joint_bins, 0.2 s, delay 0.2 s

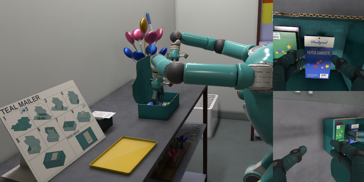R joints 101 73 -51 86 111 -91 -50, 565 -212 152, -1 41 -91, 0 91 41, 49, tips 0 -34 146, 12 32 147, -12 33 147. L joints 117 42 -77 79 91 -88 -27, 584 42 57, 7 0 -100, 0 100 1, 51, tips 0 34 145, 12 -34 147, -12 -34 146. Torso joints 366. Base. Camera 78 1544 593, 37 -89 -28, -93 -37 -6

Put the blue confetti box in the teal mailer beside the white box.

128 128 128 128 128 128 128 100 128 128 128 128 128 128 128 128 128 125 126 127 126 126 131 127 73 128 128 128 128 128 128 128 128 128 128 128 128 128
